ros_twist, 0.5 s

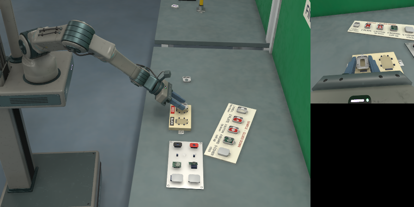R 673 -161 48, 80 -10 -60, -12 -99 0, 36. Camera 493 -1566 1101, 4 80 -60, 100 -5 0

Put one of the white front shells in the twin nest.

twist: {linear: {x: 0.000, y: -0.001, z: -0.024}, angular: {x: 0.00, y: 0.00, z: 0.00}}
gripper: {position: 0.032}
